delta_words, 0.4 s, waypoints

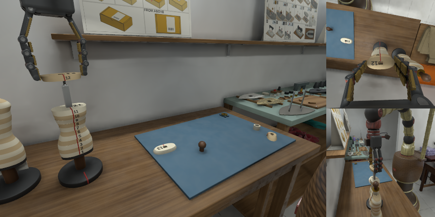R -243 54 407, 0 100 0, -77 0 -64, 87. Camera 355, 0 34 94, 100 -1 0

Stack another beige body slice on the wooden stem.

R down 20 away 1 tipaway 0 close 4
